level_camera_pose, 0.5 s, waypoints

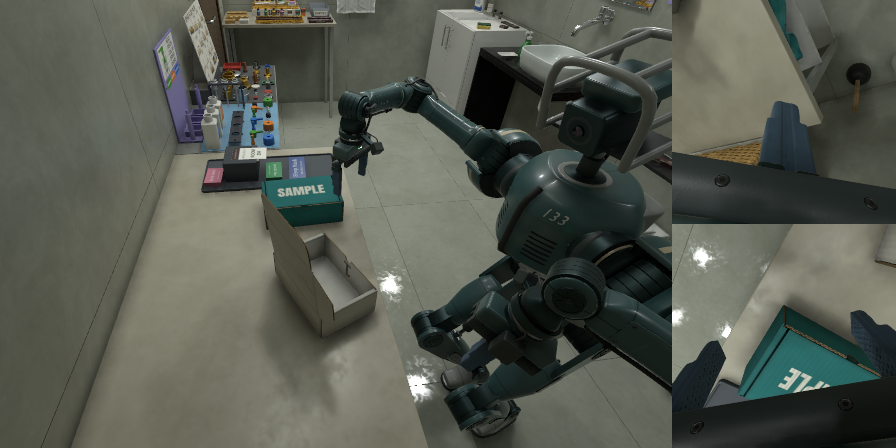R 51 564 853, 0 100 -1, -58 0 -82, 110. L 227 546 314, -36 93 5, 77 33 -54, 0. Base. Camera 1525, 1 65 76, 100 -2 0
R513641463500600499442500418110 L557637328464593505577533446000 B500500500

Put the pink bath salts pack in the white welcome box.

L557636328464593505577533446004 B495434571
